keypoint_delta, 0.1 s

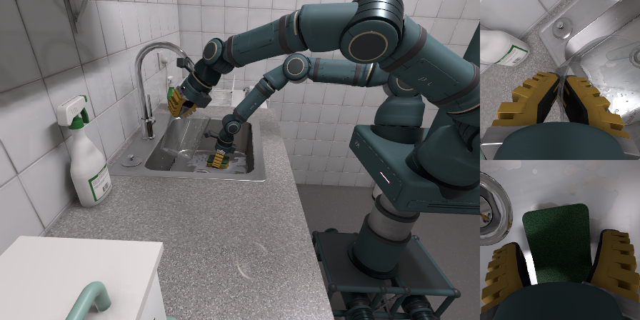R -76 612 1008, -29 96 4, 12 -1 99, 74. L -166 261 691, -62 79 6, 60 41 69, 1. Camera 1376, 2 52 86, 100 -4 0

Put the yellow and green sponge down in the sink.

R500500500500500496501500505 L489492480522509525526519530
